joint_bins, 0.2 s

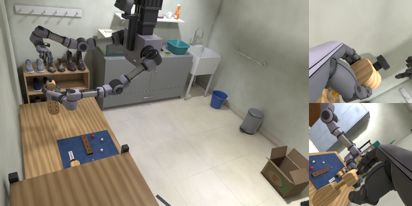R joints 73 11 41 74 -111 -86, 664 -179 472, 11 48 -87, -23 86 45, 54, tips 15 12 125, 24 81 126, 5 81 126, -11 40 66, -27 38 60. L joints 48 -4 45 88 -63 5, 691 -27 377, -22 -97 6, -98 22 0, 50, tips 15 -15 124, 24 -81 125, 5 -80 125, -12 -43 56, -28 -40 51. Torso joints 626. Base. Camera 1015 1348 1200, -58 -61 -54, -78 59 18

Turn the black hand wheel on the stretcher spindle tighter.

128 128 128 128 128 128 143 128 128 128 128 128 128 128 128 128 128 128 128 128 128 128 128 128 128 128 128 128 93 128 128 128 128 128 128 128 128 128 128 128 128 128 128 128 128 126 125 127
